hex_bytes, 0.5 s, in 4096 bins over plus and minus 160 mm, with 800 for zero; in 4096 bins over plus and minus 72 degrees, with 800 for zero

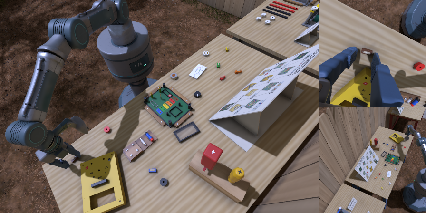R -442 665 215, 4 100 4, 68 -5 73, 41. Base. Camera 697, -11 84 54, 99 13 0

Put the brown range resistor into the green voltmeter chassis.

7E77E58F47FB80480E8C3800800800
